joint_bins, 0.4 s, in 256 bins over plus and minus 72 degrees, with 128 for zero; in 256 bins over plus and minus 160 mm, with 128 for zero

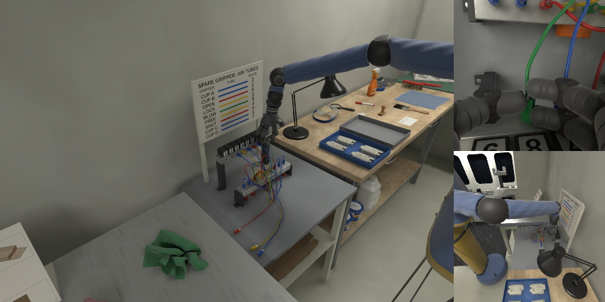R joints 87 33 -105 69 -65 9 43, 947 -270 189, 7 18 -98, 10 98 19, 1, tips 0 -14 159, 15 6 161, -15 12 161. Torso joints 942. Base. Camera 176 685 941, 63 -55 -54, -69 -72 -7

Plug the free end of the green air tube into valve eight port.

129 129 129 131 127 127 129 23 128 113 134 128 147 133 128 142 133 128 128 128 128
